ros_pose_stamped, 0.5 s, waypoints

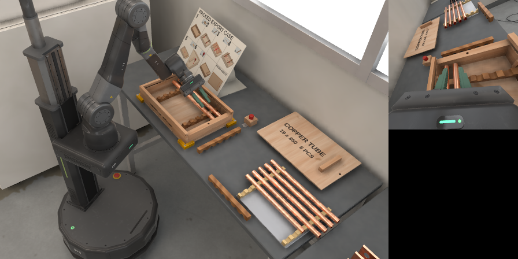R 412 322 100, 81 -22 -55, -43 -86 -29, 25. Base. Camera 947 -870 1225, -31 64 -70, 89 46 3
pose: {position: {x: 0.4119, y: 0.3222, z: 0.1003}, orientation: {x: -0.838, y: 0.268, z: -0.474, w: 0.019}}
gripper: {position: 0.0254}
base: {forward: 0.0000, left: 0.0000, turn_left: 0.000}

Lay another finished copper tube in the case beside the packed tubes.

pose: {position: {x: 0.5826, y: 0.2198, z: 0.0904}, orientation: {x: -0.849, y: 0.246, z: -0.467, w: -0.027}}
base: {forward: -0.0001, left: 0.0000, turn_left: 0.000}
